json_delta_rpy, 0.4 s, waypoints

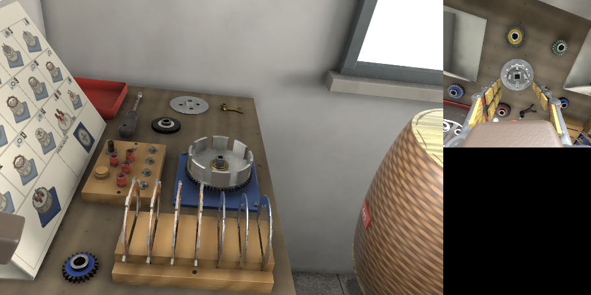R 650 466 909, 0 -1 -100, 53 -85 1, 75. Base. Camera 432 551 1256, 11 -83 -55, -97 -20 12

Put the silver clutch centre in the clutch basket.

{"arm": {"position": {"x": 2.5, "y": 3.4, "z": -2.8}, "rotation": {"roll": 0.4, "pitch": -0.3, "yaw": 0.0}}, "base": {"forward": 0.0, "left": -0.1, "turn_left": 0.0}}
